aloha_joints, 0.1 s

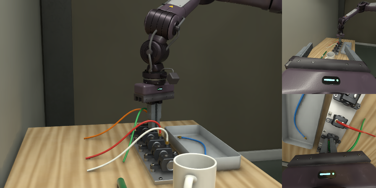R joints 103 33 -125 84 -63 14 31, 543 -216 67, 0 0 -100, 94 35 0, 7. L joints 41 93 -59 95 10 66 -106, 501 337 318, 35 -93 -7, -93 -34 -16, 110. Torso joints 776. Base. Camera 844 664 333, -28 -94 -19, -96 28 1
[0.711, 1.630, -1.024, 1.663, 0.181, 1.160, -1.856, 1.00, 1.792, 0.570, -2.186, 1.460, -1.094, 0.241, 0.537, 0.06, 0.776, 0.000, 0.000, 0.000]

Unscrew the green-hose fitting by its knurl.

[0.711, 1.630, -1.024, 1.662, 0.181, 1.161, -1.856, 1.00, 1.807, 0.560, -2.214, 1.467, -1.073, 0.250, 0.355, 0.40, 0.775, 0.000, 0.000, 0.000]
